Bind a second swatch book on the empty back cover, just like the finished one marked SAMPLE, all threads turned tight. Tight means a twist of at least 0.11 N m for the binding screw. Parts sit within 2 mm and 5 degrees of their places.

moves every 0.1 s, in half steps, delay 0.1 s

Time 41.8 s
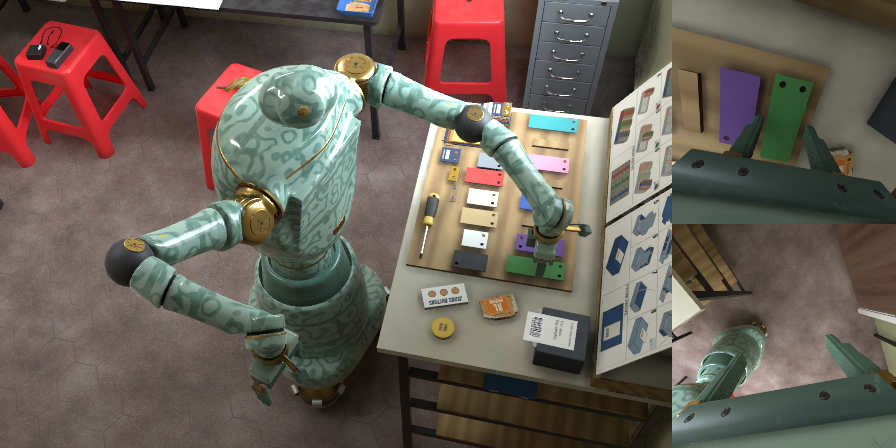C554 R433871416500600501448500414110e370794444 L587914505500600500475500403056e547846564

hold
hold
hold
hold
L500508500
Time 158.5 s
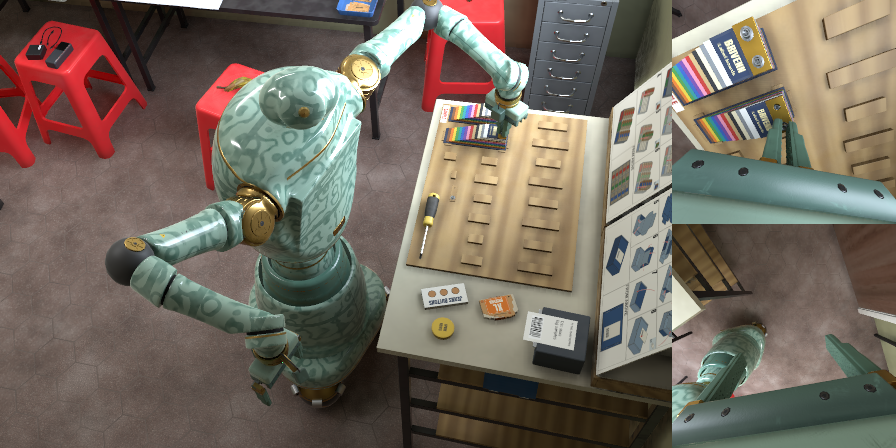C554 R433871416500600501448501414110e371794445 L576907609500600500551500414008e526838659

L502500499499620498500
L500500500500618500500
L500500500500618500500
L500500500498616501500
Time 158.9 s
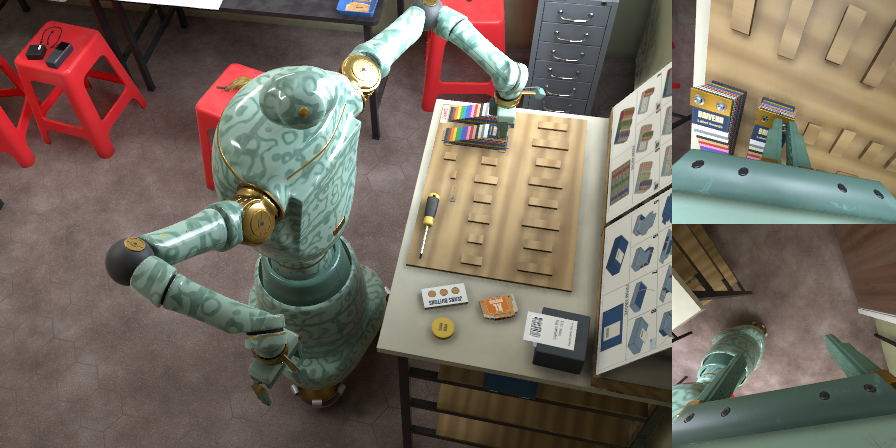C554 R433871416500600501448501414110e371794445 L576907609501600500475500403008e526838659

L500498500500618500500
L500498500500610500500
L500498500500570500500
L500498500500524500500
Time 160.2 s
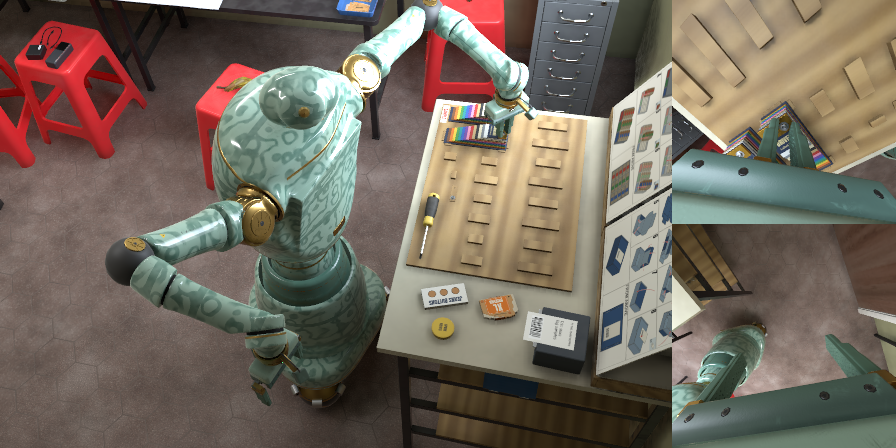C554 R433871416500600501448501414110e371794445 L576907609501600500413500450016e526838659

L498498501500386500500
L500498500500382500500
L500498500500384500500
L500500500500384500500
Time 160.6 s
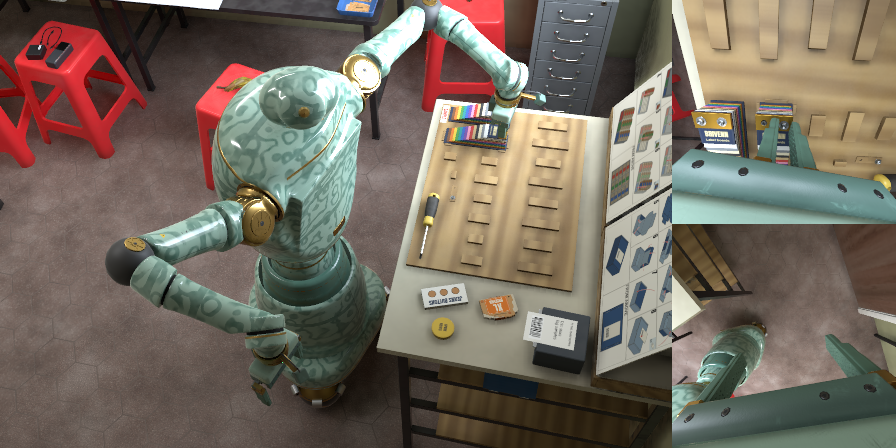C554 R433871416500600501448501414110e371794445 L576907609500600500479500402016e526838659

L498500501500382500500
L498500501500382500500
L500500500500382500500
L500500500500382500500
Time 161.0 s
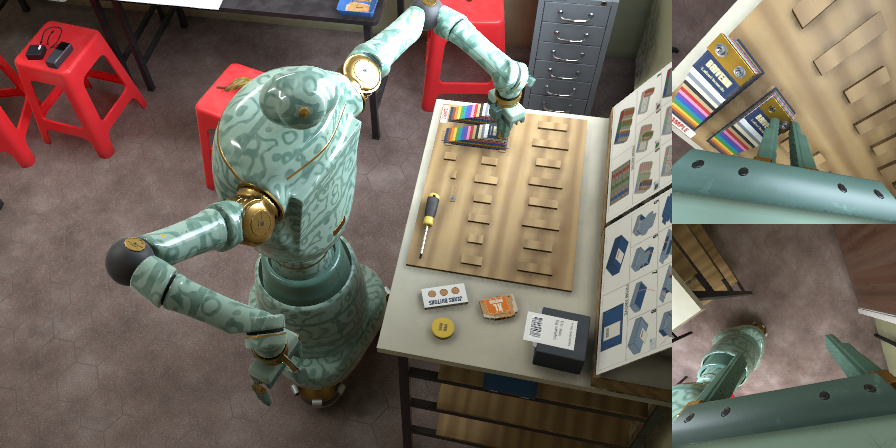C554 R433871416500600501448501414110e371794445 L576907609500600499563499422016e525838659

L498500501500384500500
L498498501500384500500
L500498500500384500500
L500500500500384500500
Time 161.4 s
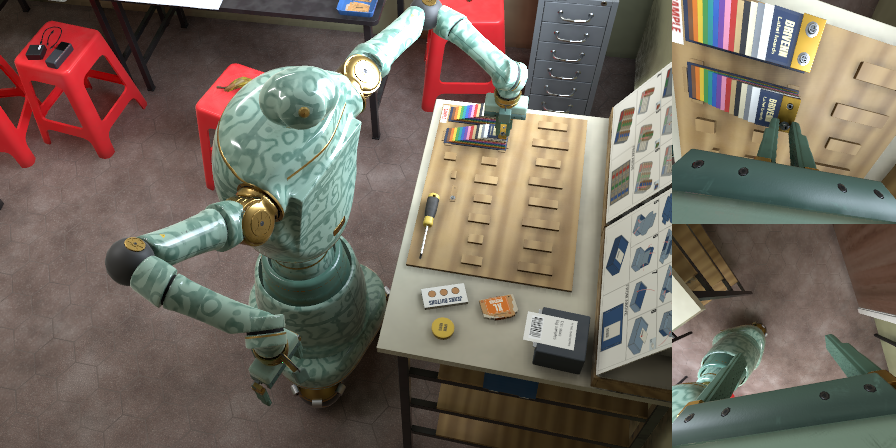C554 R433871416500600501448501414110e371794445 L576907609501600499600499499016e525838660

L500500500500382500500
L498500501500382500500
L498500501500382500500
L500498500500382500500
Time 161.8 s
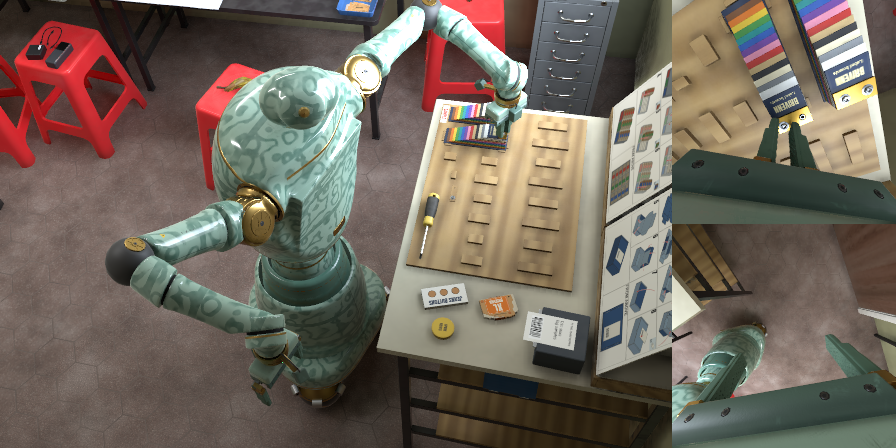C554 R433871416500600501448501414110e371794445 L576907609501600500564499577016e525838660

L499498498498384501500
L499500498498382501500
L500500500500382500500
L500500500500384500500
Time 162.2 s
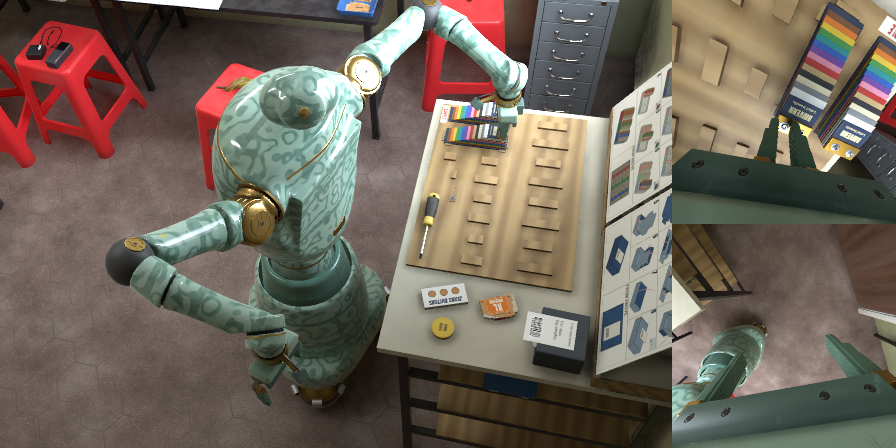C554 R433871416500600501448501414110e371794445 L576907609500600500480500598016e526839659

L500500500500384500500
L500500500500384500500
L500498500500382500500
L500498500500390500491
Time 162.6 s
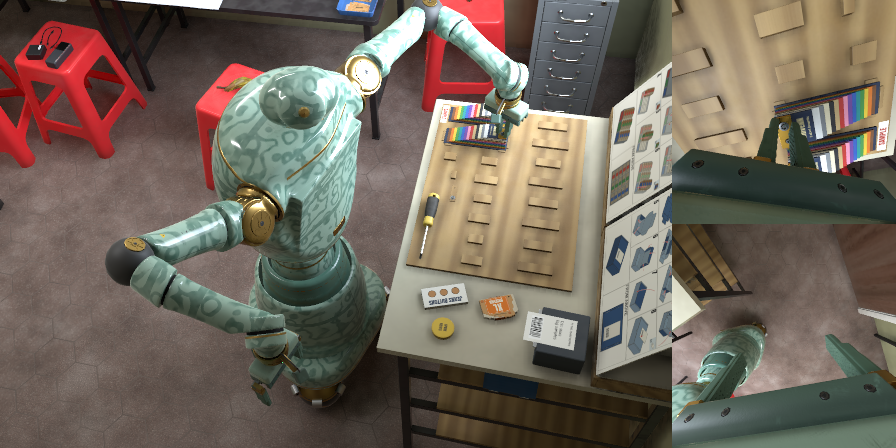C554 R433871416500600501448501414110e371794445 L576907609500600500412500547016e526839659

L498500501500432500500
hold
hold
L500500500500508500497
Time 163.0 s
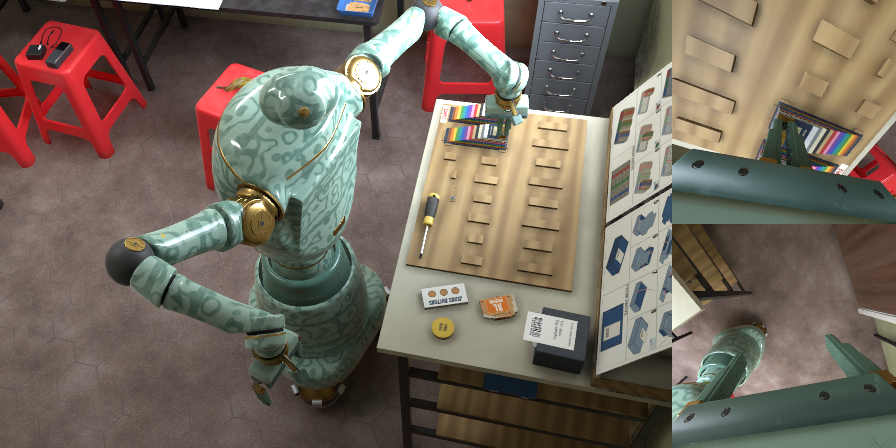C554 R433871416500600501448501414110e371794445 L576907609500600500400500508008e526839659

L500500500500548500500
L500500500500594500500
L500500500500616500500
L500500500500616500500
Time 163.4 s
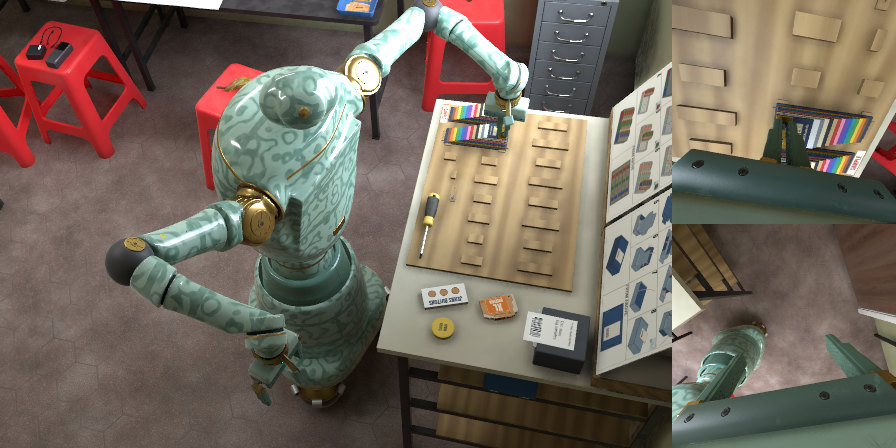C554 R433871416500600501448501414110e371794445 L576907609500600500415500552007e526839659

L501500502500618500500
L501500502500618500500
L500500500500616500500
L500500500500618500500
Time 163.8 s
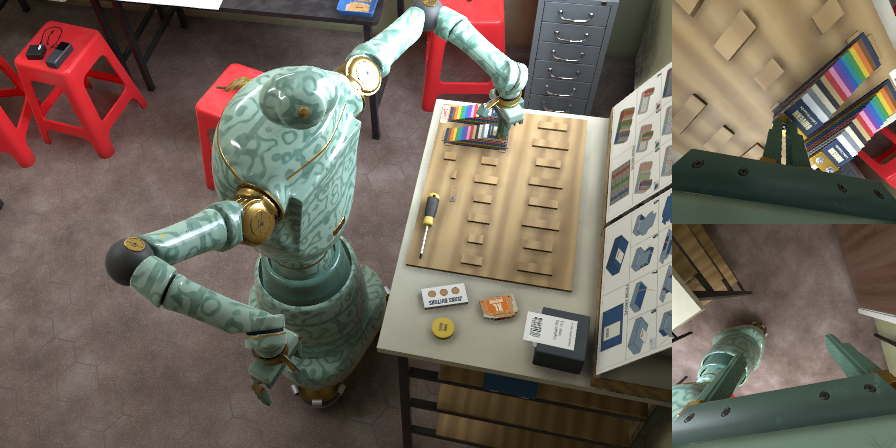C554 R433871416500600501448501414110e371794445 L576907609500600500475500597007e525839659

L500500500500618500500
L500500500500616500500
L500500500500618500500
L500500500500618500500
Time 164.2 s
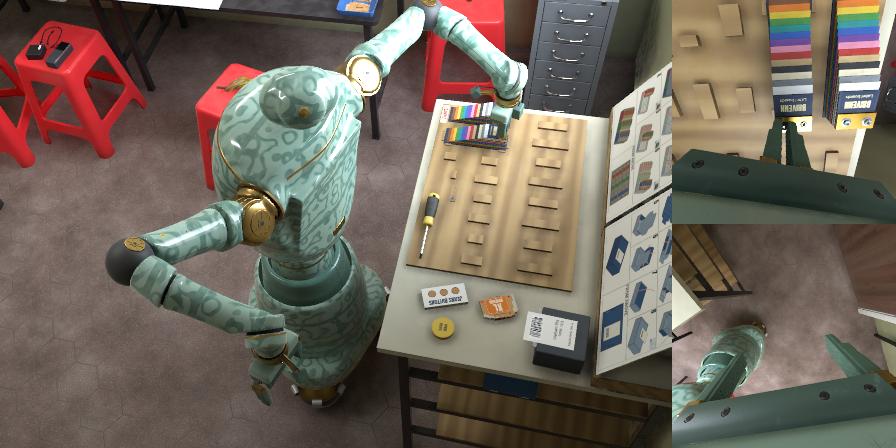C554 R433871416500600501448501414110e371794445 L576907609501600500568500573007e525839660

L500500500500618500500
L500500500500616500500
L500500500500616500500
L499500498500616500500
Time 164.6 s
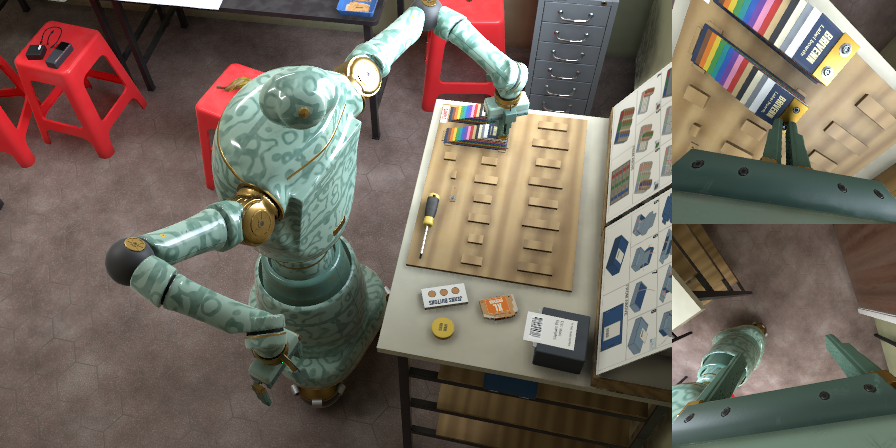C554 R433871416500600501448501414110e371794445 L576907609501600500600499504007e525839660

L499500498500618500500
L500500500500616500500
L500500500500618500500
L498502501500618500500
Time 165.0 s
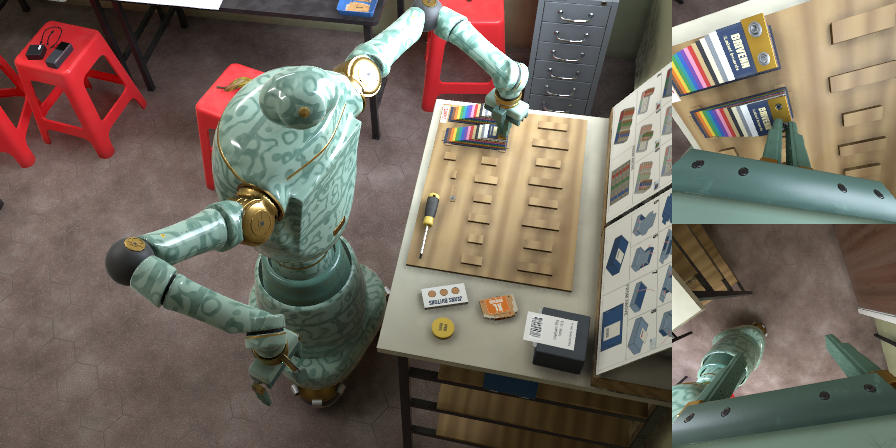C554 R433871416500600501448501414110e371794445 L576907609500600500558500419007e526839659

L498502501500618500500
L498502501500616500500
L498502501500616500500e503496501
L498502501500618500500
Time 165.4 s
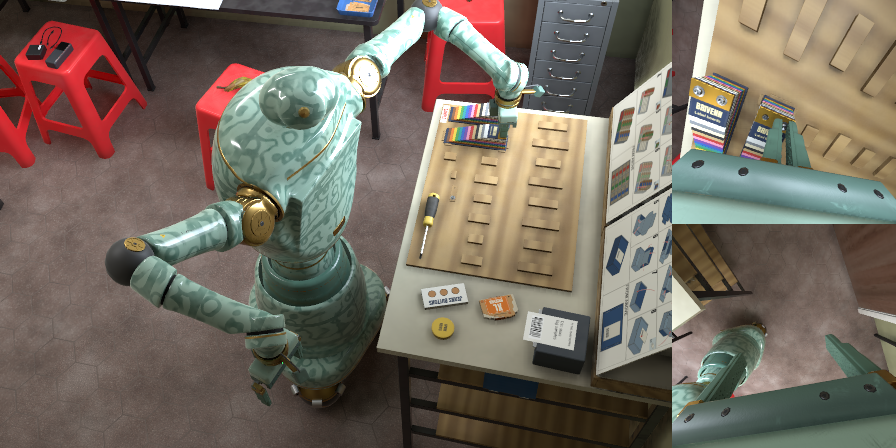C554 R433871416500600501448501414110e371794445 L576907609501600500474500404007e526839659

L498502501500618500500
L499502503500608500500
L499502503500568500500
L499502503500524500500
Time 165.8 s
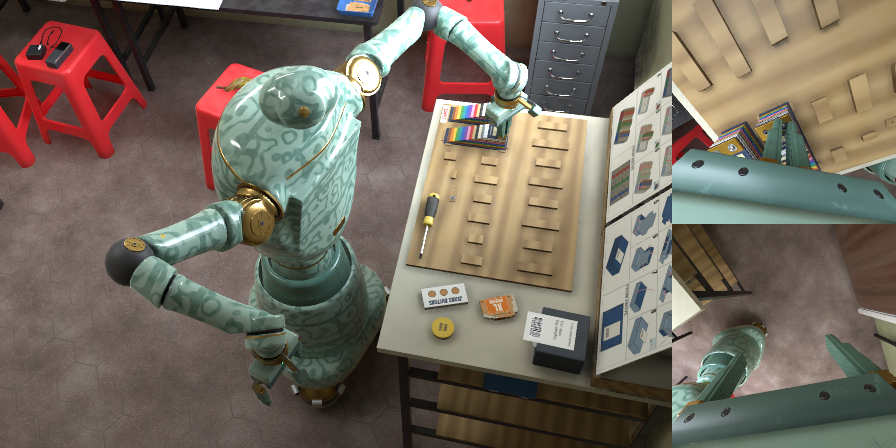C554 R433871416500600501448501414110e371794444 L576907609501600499412500453007e525839659

hold
hold
L499502503501498502509
hold
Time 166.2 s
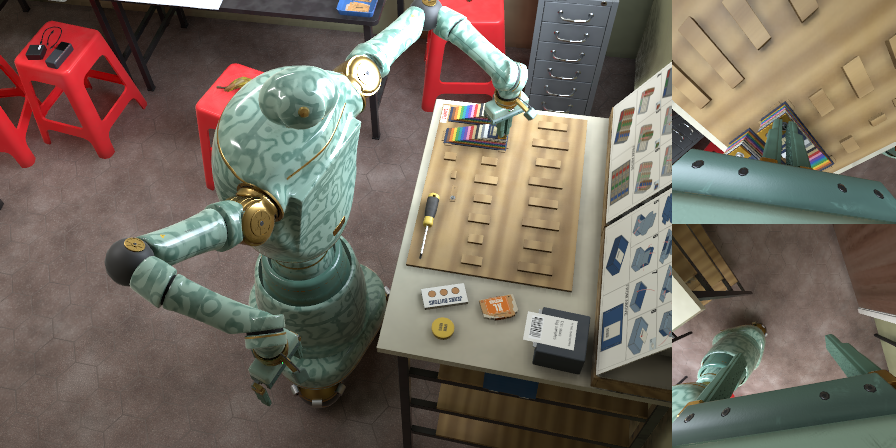C554 R433871416500600501448501414110e371794444 L576907609501600499410500457008e525839659

hold
L500498500
L500498500500492500500
L500498500500450500500
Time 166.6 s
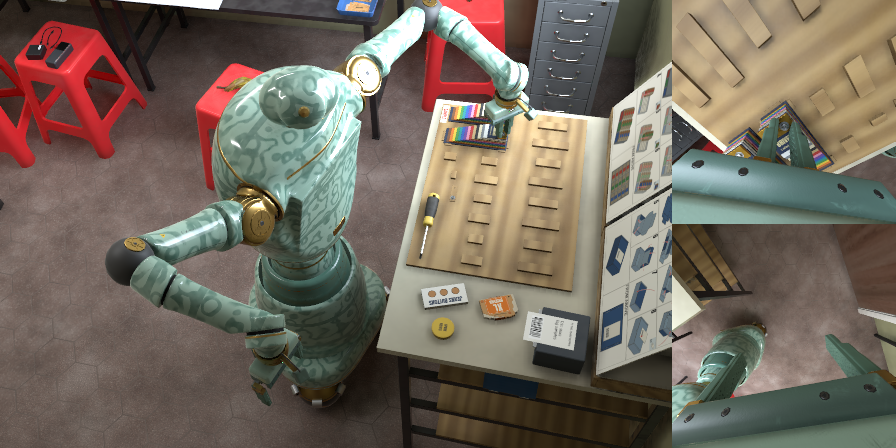C554 R433871416500600501448501414110e371794445 L576908609500600500410500456016e526839659

L500498500502406499500
L500498500502386499500
L498498501499384498500
L498498501499382498500
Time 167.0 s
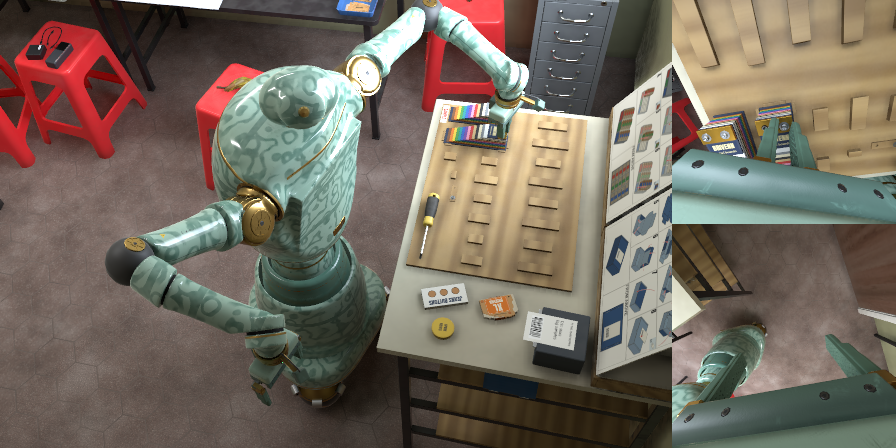C554 R433871416500600501448501414110e371794445 L576908609500600500458500409016e525839659

L501500502500384500500
L500500500500382500500
L500500500500382500500
L498498501500384500500
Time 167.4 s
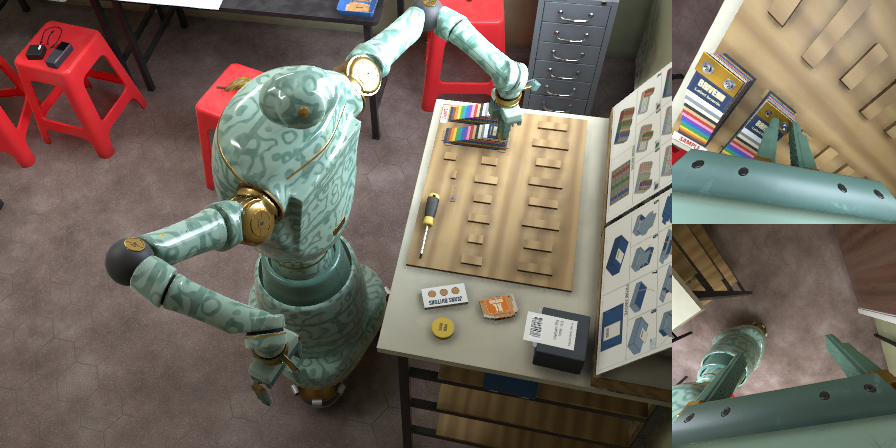C554 R433871416500600501448501414110e371794445 L576908609501600500544499410016e525839659

L498500501500382500500
L500500500500382500500
L500500500500384500500
L498500501500384500500
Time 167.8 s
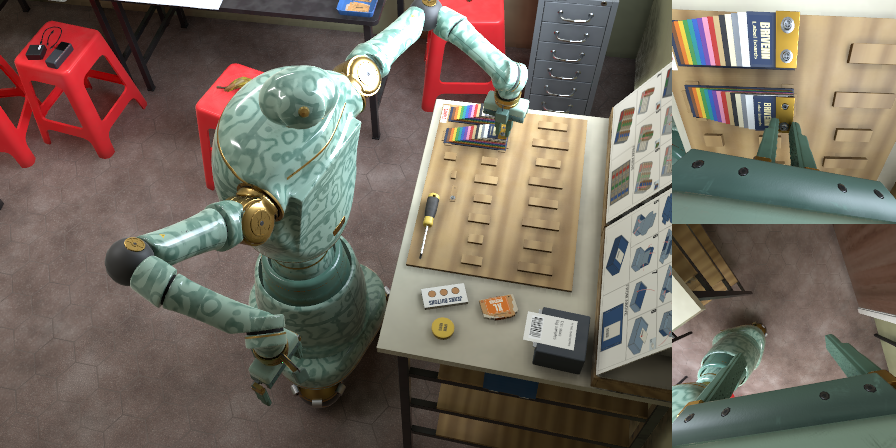C554 R433871416500600501448501414110e371794444 L576908609501600500597499478016e525839659

L498498501500384500500
L500498500500382500500
L500500500500382500500
L499500498498384501500
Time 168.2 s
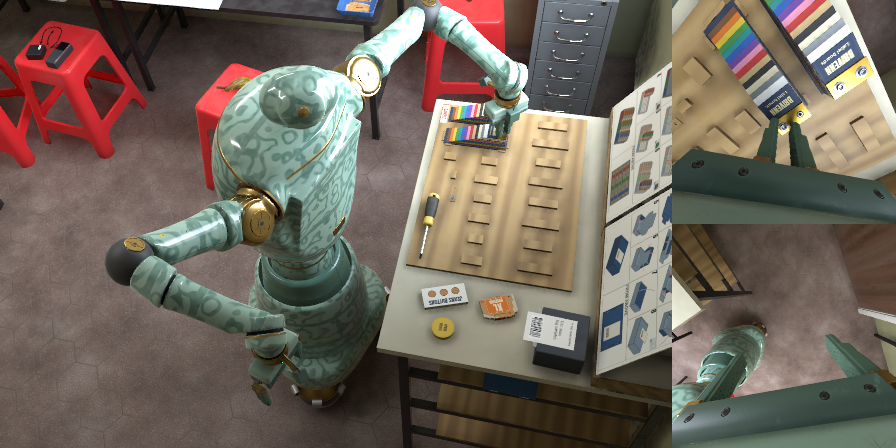C554 R433871416500600501448501414110e371794444 L576908609501600500579499561016e525839659

L500500500500382500500
L500500500500382500500
L500500500499384498500
L498498501500382500500
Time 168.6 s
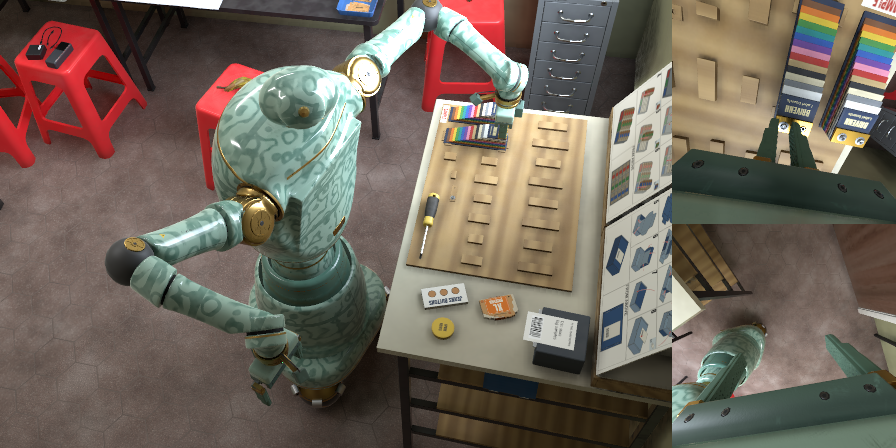C554 R433871416500600501448501414110e371794444 L576908609500600500502500600016e525839659

L498498501500384500500
L500500500500382500500
L500500500500382500500
L500500500500384500500
